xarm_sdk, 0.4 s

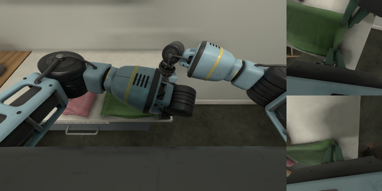R 496 -65 798, -23 23 -94, -6 -97 -22, 9. L 402 -54 798, 30 24 -93, 8 -97 -22, 8. Base. Head 0 58. Camera 198 0 1249, 53 0 -85, 0 -100 0
right.set_servo_cartesian([495.9, -65.1, 797.6, -166.8, 14.0, -0.3])
right.set_gripper_position(70)
left.set_servo_cartesian([401.6, -54.1, 798.4, -166.5, -17.8, 0.5])
left.set_gripper_position(63)
base.move(0.0, 0.0, 0.0)
head.move(-0.1, 57.9)

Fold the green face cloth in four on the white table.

right.set_servo_cartesian([496.0, -63.7, 793.5, -165.8, 14.0, -0.1])
right.set_gripper_position(32)
left.set_servo_cartesian([401.8, -52.7, 794.1, -165.6, -17.5, 0.3])
left.set_gripper_position(55)
base.move(0.0, 0.2, 0.0)
